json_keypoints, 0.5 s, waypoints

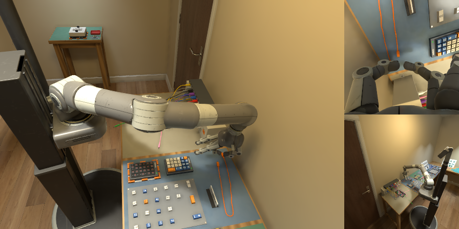R 650 -298 920, -6 4 -100, -85 53 7, 8, tips 0 -17 158, 30 124 157, 0 15 160, -30 124 157. Base. Camera 150 -727 1716, 33 66 -68, 92 -39 7
{"arm": {"points": [657.8, -302.3, 1039.2, 662.3, -305.0, 918.5, 638.6, -290.2, 920.6], "thumb": [0.0, -16.8, 157.6], "index": [30.3, 124.4, 157.1], "middle": [0.0, 14.5, 159.6], "ring": [-30.3, 124.3, 156.9]}, "base": [0.0, 0.0, 0.000]}

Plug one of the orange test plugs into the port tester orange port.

{"arm": {"points": [664.4, -308.5, 921.9, 667.2, -311.5, 801.2, 644.9, -293.9, 803.6], "thumb": [0.0, -17.6, 159.0], "index": [30.3, 124.2, 157.5], "middle": [0.0, 14.7, 159.9], "ring": [-30.3, 124.4, 156.8]}, "base": [0.1, 0.0, 0.000]}
